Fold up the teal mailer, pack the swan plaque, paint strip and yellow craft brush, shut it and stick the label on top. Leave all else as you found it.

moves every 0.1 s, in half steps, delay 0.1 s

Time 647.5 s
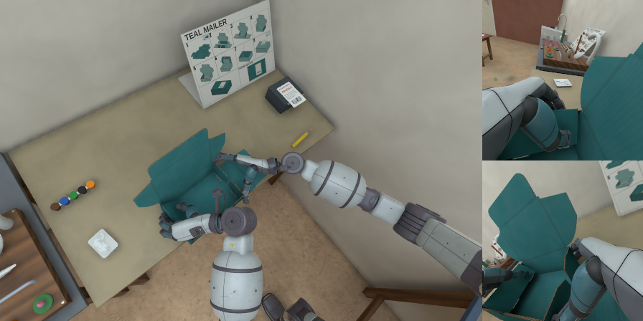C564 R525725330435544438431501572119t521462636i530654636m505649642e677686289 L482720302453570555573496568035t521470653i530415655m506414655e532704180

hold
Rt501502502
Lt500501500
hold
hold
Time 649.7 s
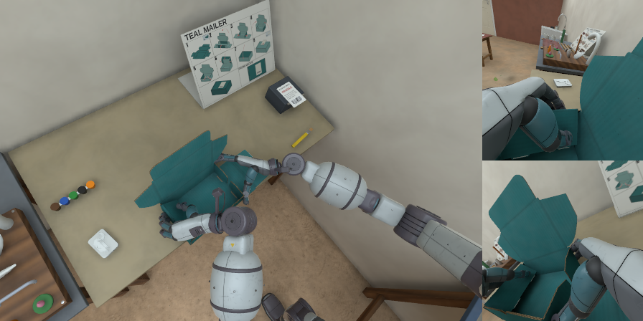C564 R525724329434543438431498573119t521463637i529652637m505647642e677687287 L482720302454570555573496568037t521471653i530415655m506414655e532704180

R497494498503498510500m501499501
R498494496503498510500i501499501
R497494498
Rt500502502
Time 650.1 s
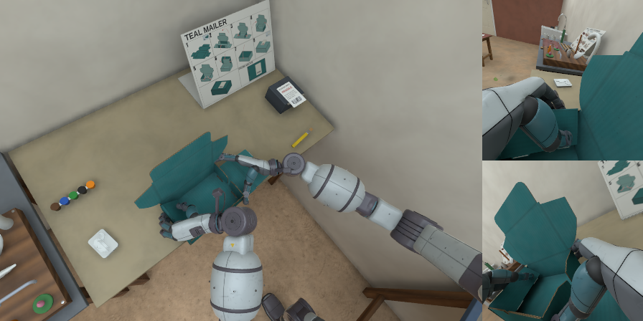C564 R525723329432538438431493572119t521463637i529652637m506647643e675690283 L482720302453570555573496568037t521471653i530414655m506413655e532704180

hold
Rt499502502i502498501
Rm500499500
hold
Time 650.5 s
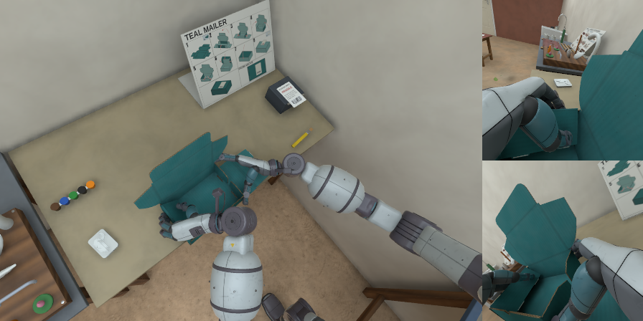C564 R525723329431538438431493572119t521464638i529652637m506647643e675690283 L482720302453570555573496568037t521471653i530414655m506413655e532704180

Rt499502501
hold
Rm500499501 Lt499498499i499503499m500502499
L500504500496500505500t499493499i499506499m500504499
L497508498493500509500t499487497i499510497m500506498e488496503
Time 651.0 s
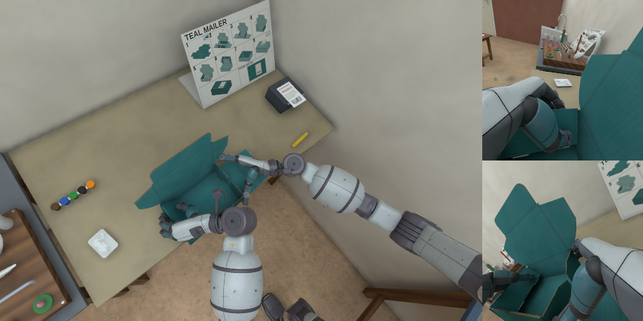C564 R525723329431538438431493572119t521464639i529652637m506646644e675690283 L482720302453570555573496568036t521471653i530414655m506413655e532704180

L495512496490500513500t500485497i500512497m500507498
L494512498489502514500
L494514501487502513500t500495499i500509498m500504499
L494516501486500514500t499500500i500504499m500501500
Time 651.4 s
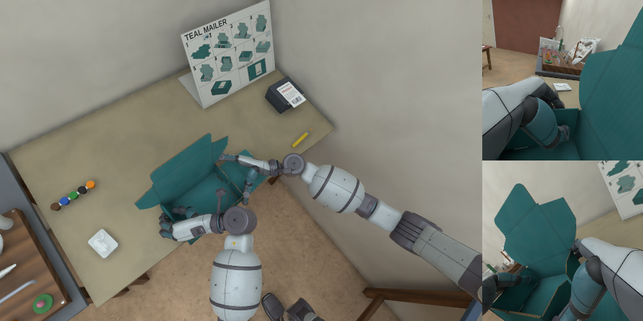C564 R525723329431538438431493572119t521464639i529651637m506646644e675690283 L480722301447569550573508567018t521459651i530421653m506420653e530703180

L493518502485500516500t498503501i500502500m500500501
L493520502486500514500t498504501i500500501
Rt500501501i501499501 L494514501493500509500t499503501i500500501
Lt500502501
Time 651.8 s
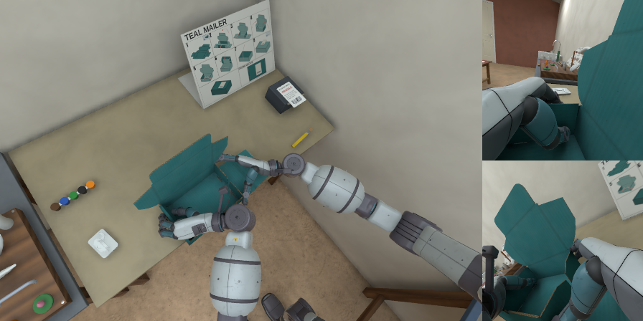C564 R524723329431538438431493572119t521465639i530651638m506646644e675691283 L479725301440568543572522566021t520462652i530422654m506421654e529702182

Rt500501501m500498501
Rt500502501i500498501m500497501
Rt501506503i500497502m500498501 Lt500499500
Ri500496502m500498501 L496502499t500494499i500504499m500502500
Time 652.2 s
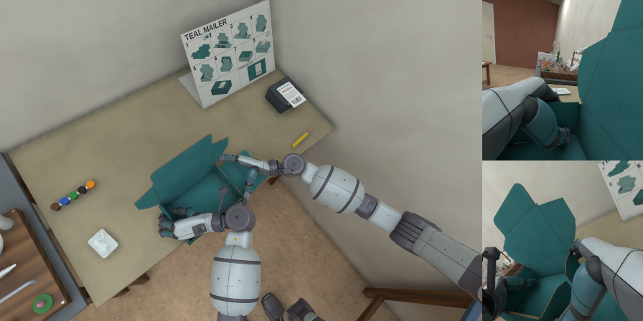C564 R524723329431538438431492572119t521467640i530650638m506645645e675691282 L479725301440568543572522566023t520464653i530422654m506421654e529702183

Rt500505503i500497502m500497501 L494502498499502502500t501488497i500508498m500504499
L492502497t501486496i500510497m500504499
Rm500497501 L492504497t501488497i499510497m500504499
Ri500499501 L494504498
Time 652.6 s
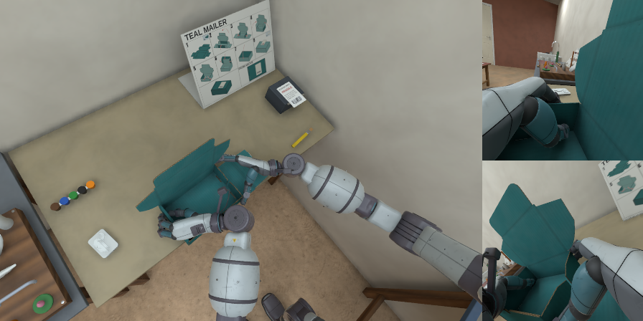C564 R524723329431538438431492572119t521470642i529648640m506644645e675691282 L478725300440568543572522565008t521454651i530427653m506425653e528702182

Rt500503501i501498501 L494504498500502503500t500495499i500508498m500502500
Rt500504502i501498502m500496502 L494502498t499494498i500508498m500502500
L494502498i500508498m500502500
Ri500498502 L494502498t500492498m500502500
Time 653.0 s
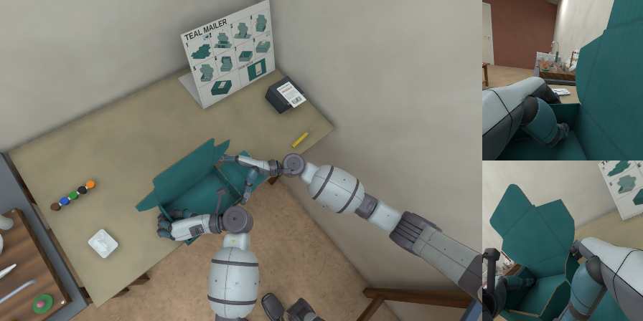C564 R524723329431538438431492572119t521470643i530647641m506643646e675691282 L477725300441568543573523565007t520455651i530428653m506428653e527702181

Rt499505502i500497502m500496502 Lt500492498i500508498m500502500
L497500498t500491498
Rt499505502m500496502 L497500498i500509498m500502500
Rt499506502m500496501 Lt499490497i499509497
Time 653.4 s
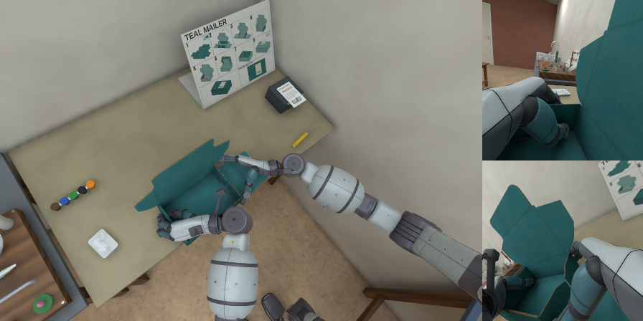C564 R524723329431538438431492572119t521471643i529646642m506642647e675691282 L476725300440568543573523565006t520455652i530428654m506430653e527702181

Rm500495501 Lt499489497i499510497m500502500
Lt499488497
hold
L498504499m500502499
L498512499500502500500t499490497i500509497
L498522499500504500500t499491497m500501499
L496532499t498492497i500509497
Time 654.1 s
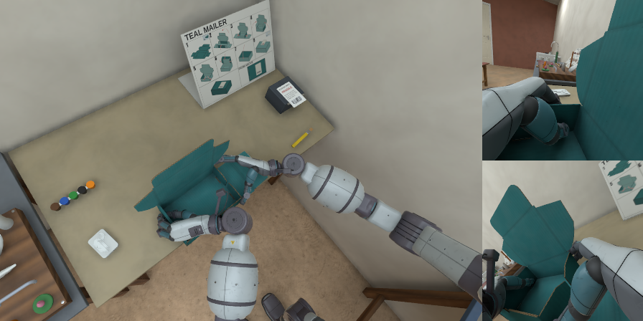C564 R524723329432538438431492572119t521472643i529646642m505642648e675691283 L476725300440567544573522565005t520455652i530429654m506431653e527702180

L496536499t502491497i499508497m500501500
L494534501t501492498
L492532501501502508500
Lt499494498
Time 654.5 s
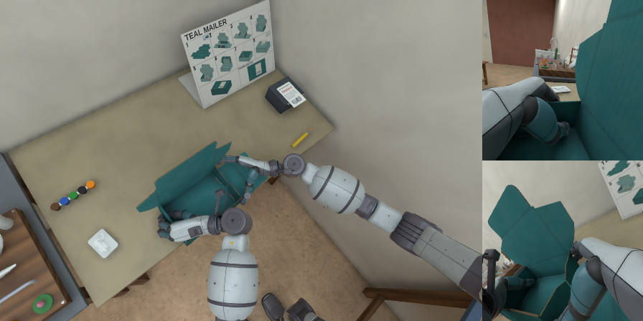C564 R525723328431538438431493572119t520473643i528646643m505642648e675691282 L477727300444570543574520564004t523453651i530427655m506429654e528702180

L492530501
Rt499504502i502499501m501495502
L490528503
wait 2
L490524503t499487495i500514495m500505498
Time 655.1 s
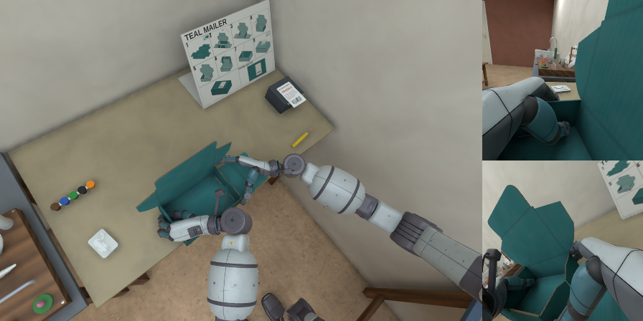C564 R525723328431538438431493572119t520473644i529646643m505643648e675691282 L477728300445571543575520563004t524453651i530427655m506429654e528702180

L490520503t501476490i500521492m500508496
R495498503502500501500 L490518503t501475489i499522491
Lt501475489m501509496
L490516503
hold
